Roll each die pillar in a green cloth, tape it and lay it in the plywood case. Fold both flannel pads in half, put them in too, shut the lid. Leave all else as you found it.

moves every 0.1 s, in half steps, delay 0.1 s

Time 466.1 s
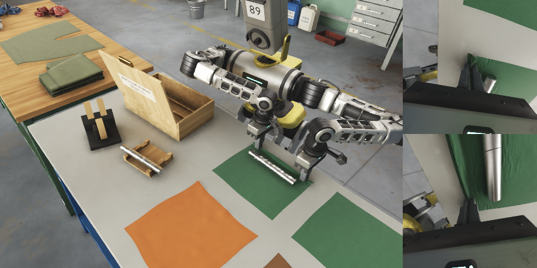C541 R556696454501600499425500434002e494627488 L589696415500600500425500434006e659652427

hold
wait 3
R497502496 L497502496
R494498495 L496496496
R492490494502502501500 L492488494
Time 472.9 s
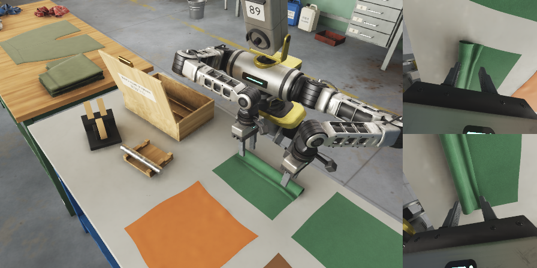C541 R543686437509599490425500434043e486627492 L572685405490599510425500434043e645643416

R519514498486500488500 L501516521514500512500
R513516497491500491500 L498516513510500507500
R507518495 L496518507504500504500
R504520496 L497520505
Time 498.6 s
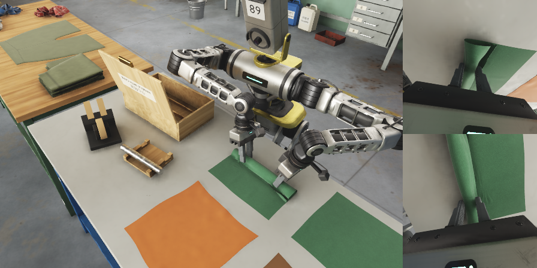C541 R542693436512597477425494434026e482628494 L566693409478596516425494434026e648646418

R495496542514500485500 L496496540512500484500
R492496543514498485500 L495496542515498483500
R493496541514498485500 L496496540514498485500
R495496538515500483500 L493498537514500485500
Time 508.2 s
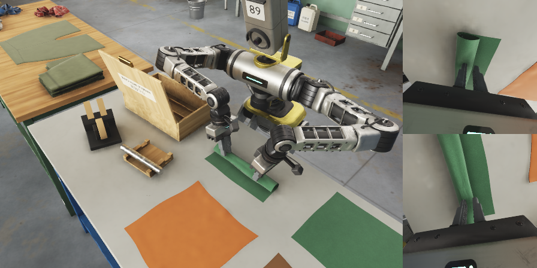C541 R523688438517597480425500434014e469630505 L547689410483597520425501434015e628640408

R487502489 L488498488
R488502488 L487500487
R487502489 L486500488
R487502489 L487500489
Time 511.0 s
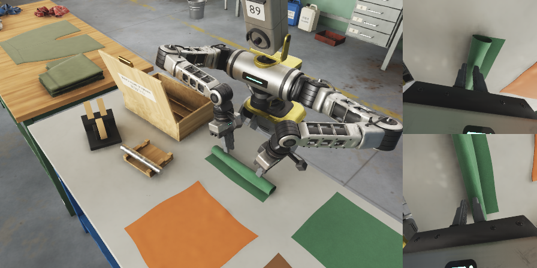C541 R526687441517597480425500434014e470628505 L551687413483597519425500434015e632640409

R502512501 L502512501
R500512500 L500512500
R498510499 L498510499
R494506495502500501500 L494504495
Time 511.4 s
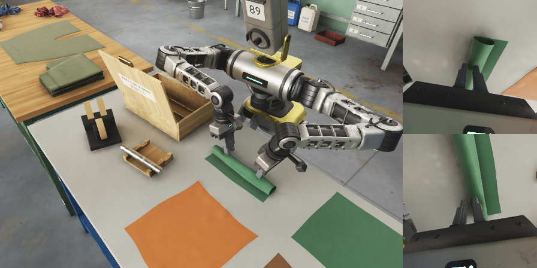C541 R527689441517597480425500434014e469629505 L551689413483597519425500434015e632640410

R489506490 L489504490
R486506488 L487504487
R486506488 L486504488
R486506488e500500500 L486504488
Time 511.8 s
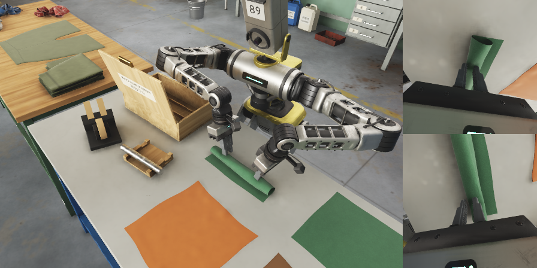C541 R525689439517597481425500434014e470630505 L549689411482597519425499434015e630640409

R486506488 L486504488
R484506488 L487504487
R486506488 L487502487
R486506488 L487502487
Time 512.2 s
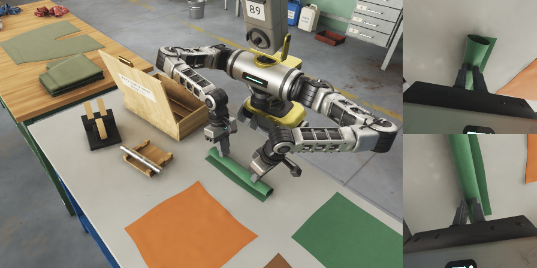C541 R522689436517597481425500434014e470630505 L546689409483597519425500434015e627640408

R486504488 L486502488
R486504488 L486504488
R485506486 L486506488
R485506486 L486506488
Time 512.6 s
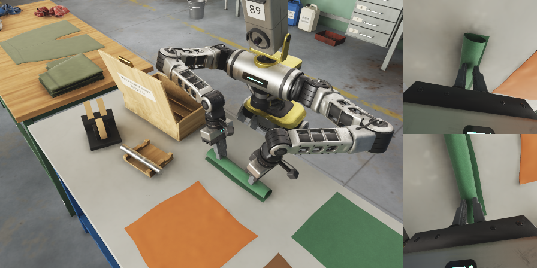C541 R519689434517597481425500434015e470631504 L543689406483597519425500434015e624640407

R485504486500500500500 L486504488
R485506486 L486504488
R486506488 L486504488
R486506488 L487502487
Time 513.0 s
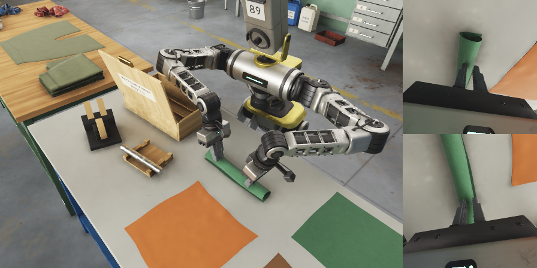C541 R516688431517597481425500434014e470632504 L540689404483597519425500434015e621639406

R486506488 L485502486
R484506488 L484502488
R486506488 L487502489
R490506493 L492500494
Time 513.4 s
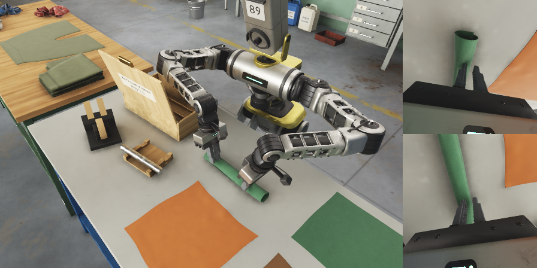C541 R513688429517597481425500434014e470633503 L537689401483597519425500434015e617639406

hold
hold
hold
R494506495 L495502493
R489506490 L487502489
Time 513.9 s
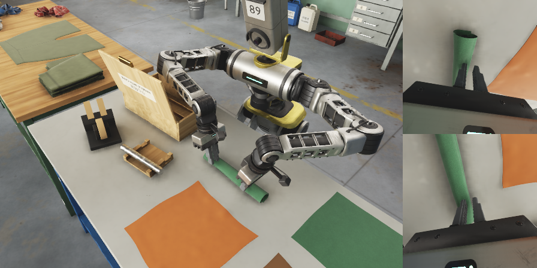C541 R512689428517597481425500434014e470633503 L536689401483597519425500434015e616639405

R486506488 L486502488
R486506488 L487502489e485494499
R487506487 L487504487e487494500
R488502488 L486502488
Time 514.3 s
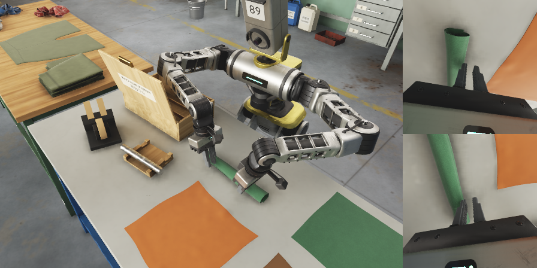C541 R509690426517597481425500434014e470634502 L533690398483597519425500434015e613639405

R492496494 L492496494
R496488498 L497488496
R502480501 L502482501
R505480503 L504482504
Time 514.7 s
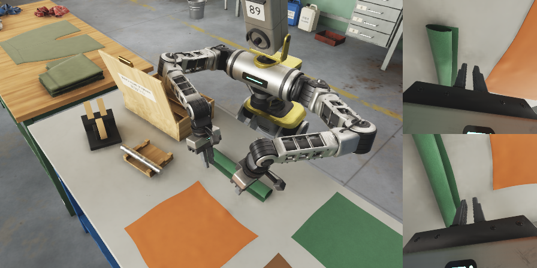C541 R508688424517597481425500434014e471634501 L532688397483597519425500434015e611638405

R505488503 L505488503
hold
L500500500
hold
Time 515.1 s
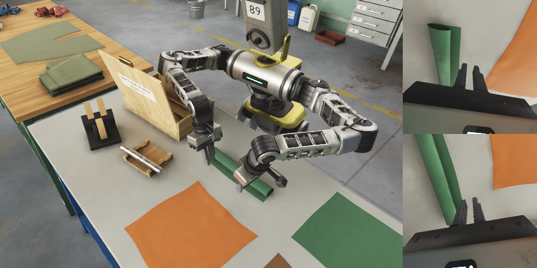C541 R508686425517597481425500434014e471633502 L533686397483597519425500434015e612637405

hold
R500494509502500501503 L510500516
R499486520502500501505 L519500534
R499476533503500504500 L529498550
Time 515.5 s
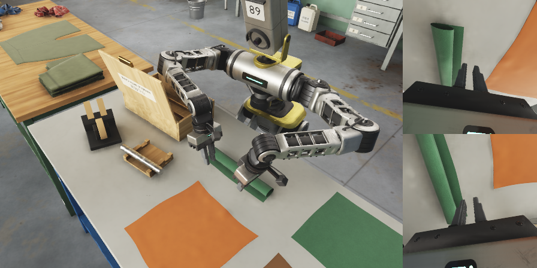C541 R508685426517597482425500434019e471633502 L534686399483597519425500434015e613637405

R500472540504500504503 L534500562
R501470543504500504500 L535500560
R500470545505500503503 L530500553
R500470545505500503500 L522500542
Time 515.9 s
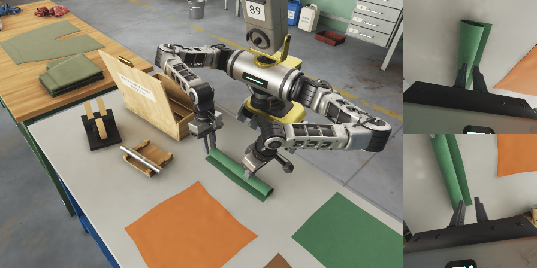C541 R508679435514598484425500434025e468628507 L541686412483597519425499434015e621638407

R498470544504500504503 L518500531e517494506
R500470545504500504500 L512502517
R499472542504500504500 L505504507
R499478533505500503500e497478519 L503510504
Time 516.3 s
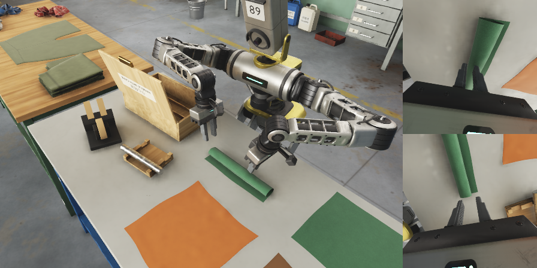C541 R509673444511599487425500434028e466623512 L544686417483597519425499434015e626638408

R501484525 L502514501
R500490513502500501500 L500514500
R500498504502500501500 L498512499
L494506495
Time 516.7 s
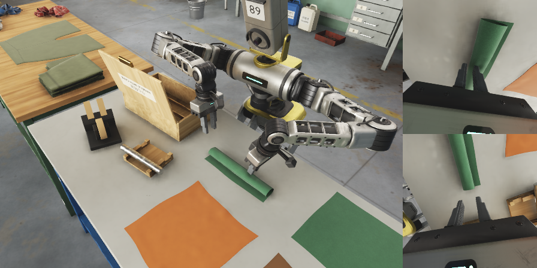C541 R508670449510599489425500434028e465620516 L544689418483597519425500434015e626638408

L487502489
L485502486
L485502486
L486502488
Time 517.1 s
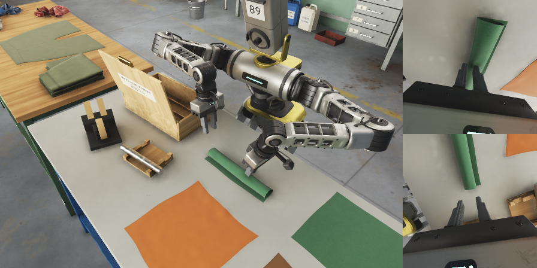C541 R509670449510599490425500434028e466620516 L542689416483597519425500434015e624638407

L484502488
L484502488
L485502486
L487500487
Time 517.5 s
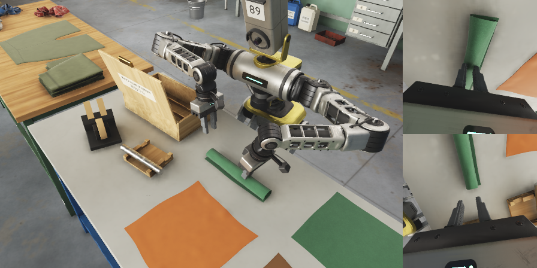C541 R509670449510599490425500434028e466620516 L539689413483597519425500434015e620638406

L485504486
L485504486
L485504486
L485504486
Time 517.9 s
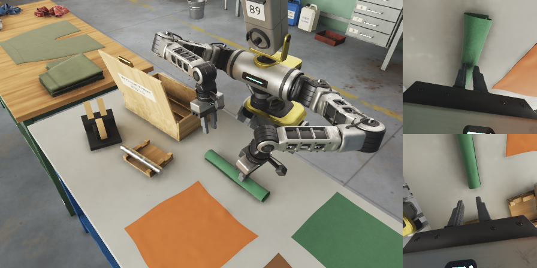C541 R509670449510599490425500434028e466620516 L535689410483597519425500434015e617638406

L484502488
L484502488
L485502486
L485502486500500500500
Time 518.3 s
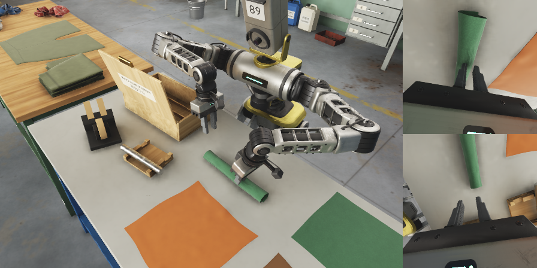C541 R509670449510599490425500434028e466620516 L533689407483597519425500434015e614638405

L484502488
L484502488
L485500486
L485500486
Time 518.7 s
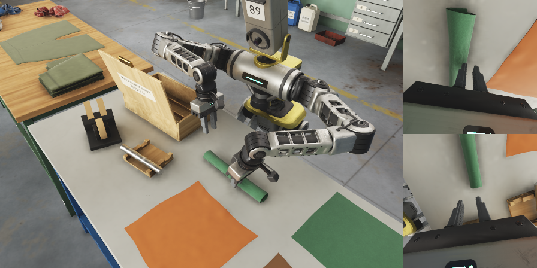C541 R509670449510599490425500434028e466620516 L529689404483597520425500434015e610638405

L487500487
L486500488
L486498488
L491500491
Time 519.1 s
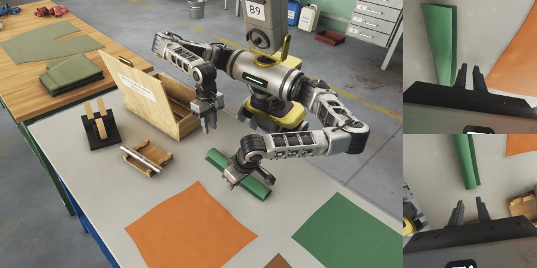C541 R509670449510599490425500434028e466620516 L526689401483597520425500434015e606638405

hold
L500500500
hold
hold
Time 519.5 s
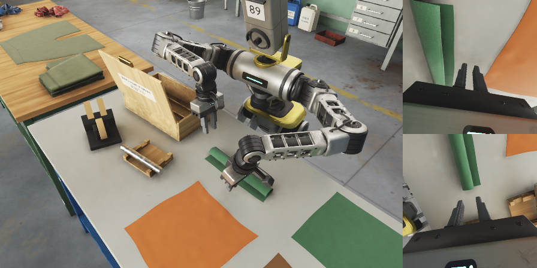C541 R509670449510599490425500434028e466620516 L525689401483597519425500434015e605638405

hold
hold
R511508492 L506490496503500504500
R527518482 L516478495507500508500
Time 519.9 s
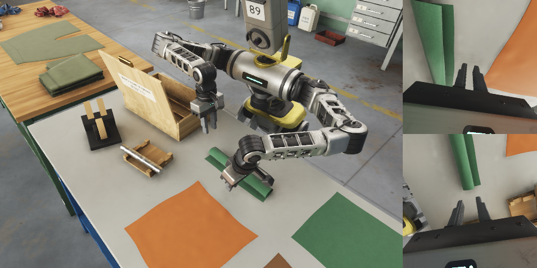C541 R509670449510599490425500434028e466620516 L525689401483597520425500434015e605638405

R540528473 L526476497513500511500
R549536468498500499496 L532480503517500515504
R549538468 L540486513517500515500e560510505
R546534471 L544492524517500515500e563508509
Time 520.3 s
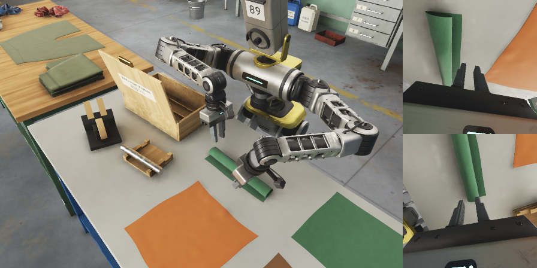C541 R518677443510599489425500434024e470622508 L531684400474592529425500434019e613640405

R538530477 L538496528514500512500e555512510
R530528479498500499496 L529498523512500508500
R523526485 L517498515
R519524489
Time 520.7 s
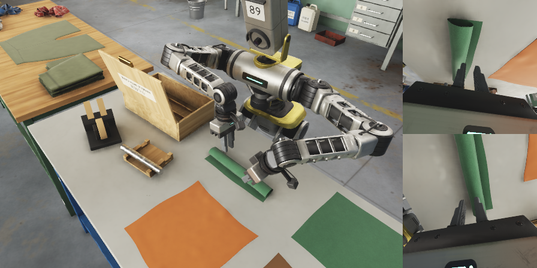C541 R525683438510599489425500434020e475625501 L538683406467587537425500434019e624642407

R510522494 L500500500
R505518498
R502516501
R501514503
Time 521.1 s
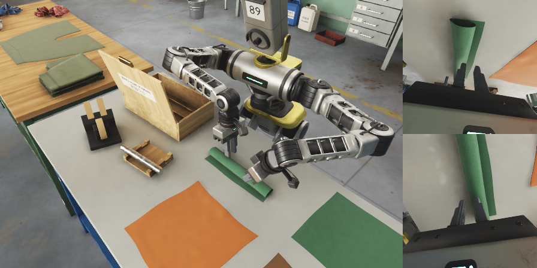C541 R528687437510599489425500434020e477627499 L539683406467587537425500434019e625642407

R499510502
R498506499
R494504495
R487504489
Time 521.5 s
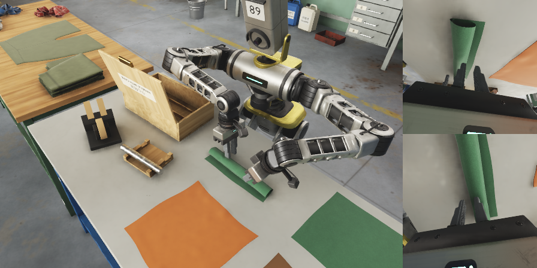C541 R528689437510599488425500434020e477628499 L539683406467587537425500434019e625642407

R484504488500500500500
R484504488
R484504488
R484504488
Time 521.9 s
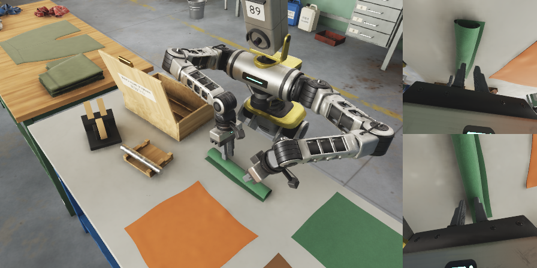C541 R524689434510599488425500434020e476629499 L539683406467587537425500434019e625642407

R486504488
R485504486
R485502486
R485500486
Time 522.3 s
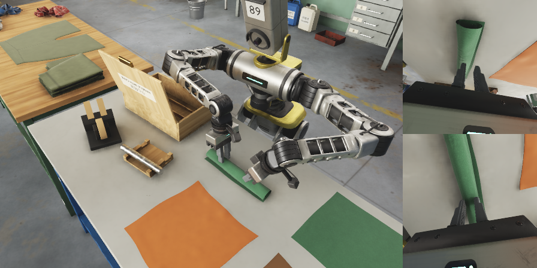C541 R521689431510599488425500434021e477630498 L539683406467587537425500434019e625642407

R487504487500500500497
R487506487500500500509
R485508486
R484508488
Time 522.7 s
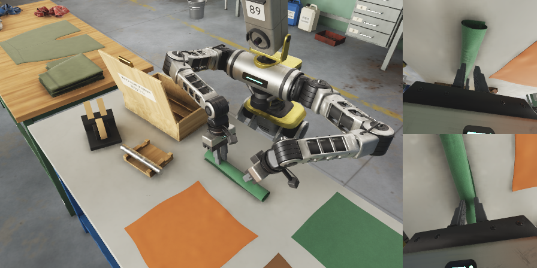C541 R518689428511599488425500434020e477631497 L539683406467587537425500434019e625642407

R484506488
R485506486
R485506486
R484504488
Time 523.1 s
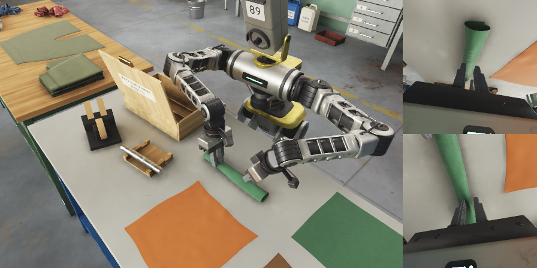C541 R515689426511599488425500434020e477632496 L539683406467587537425500434019e625642407

R484504488
R484504488
R484504488
R486504488
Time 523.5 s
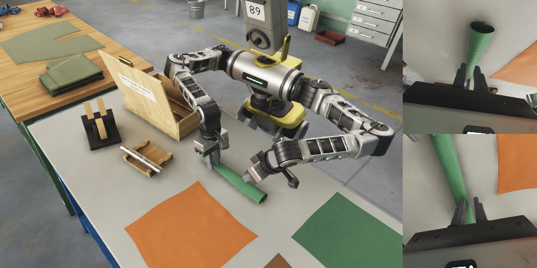C541 R512689423511599488425500434020e478633496 L539683406467587537425500434019e625642407

R493502492
hold
hold
hold
L505510503
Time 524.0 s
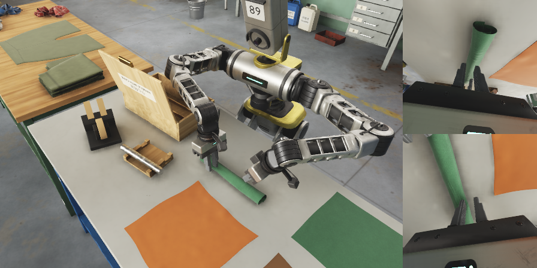C541 R510689421510599488425500434020e479634495 L539683406467587537425500434019e625642407

L508520506499502502500
L508524506
L503520504
L502516501
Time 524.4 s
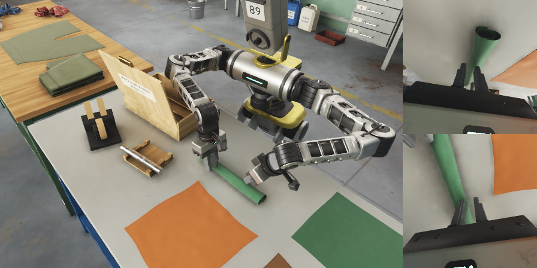C541 R510689421510599488425500434020e479634495 L540687407467587537425499434019e627644407

L502514501
hold
R498500499 L500510500
R498490499 L496510496
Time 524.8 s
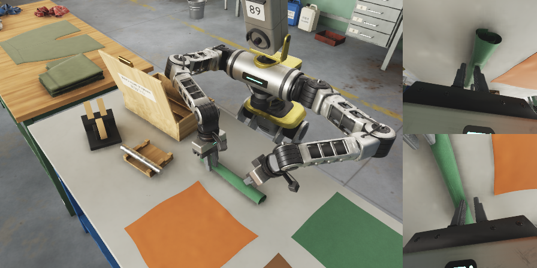C541 R510689421510599488425500434020e479634495 L540688407466586537425499434019e628644407

R500480500 L491508491
R501470498 L487508489
R500466500500500500503 L486508488
R499466506 L486508488
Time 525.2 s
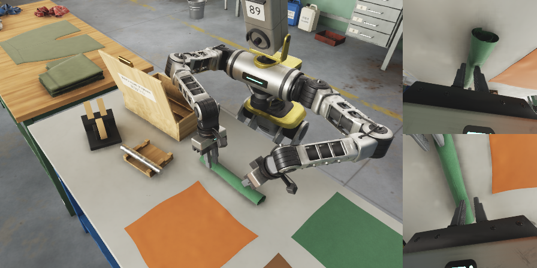C541 R510684421510599488425500434020e479632495 L538688405466586537425499434019e626644407

R498470513500500500504 L487508489
R497472521502500501500 L487506489
R495472529e487474522 L487506489
R493476537 L486504488
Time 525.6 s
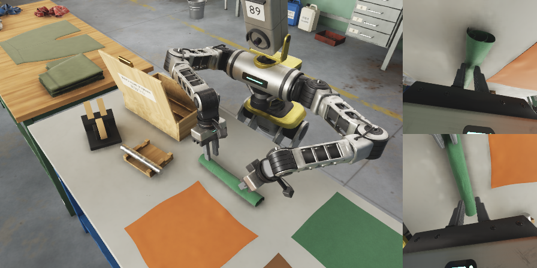C541 R510678425510599489425500434025e478628497 L535689402467587537425499434019e622644406

R492478543500500500504 L486502488
R492482547502500501500 L486504488
R492486552 L486506488
R493492546 L487508487
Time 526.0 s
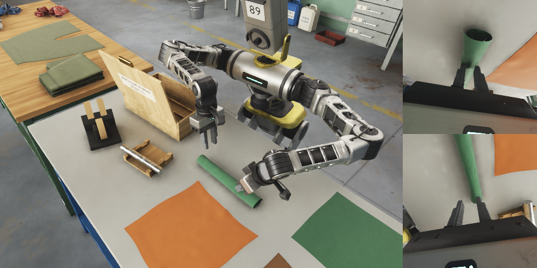C541 R508673435509599489425500434029e473623504 L532689400467586538424499434019e618644405

R494496535 L485510486
R497498519 L487510487
L487508487
L486508488
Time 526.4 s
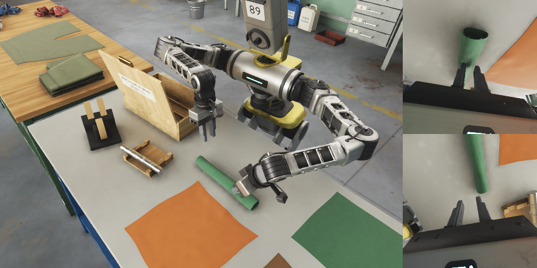C541 R507672441509599489425500434029e469622510 L529688397466586538425499434019e615644405

L486508488
L487508489
L486508488
L487508487
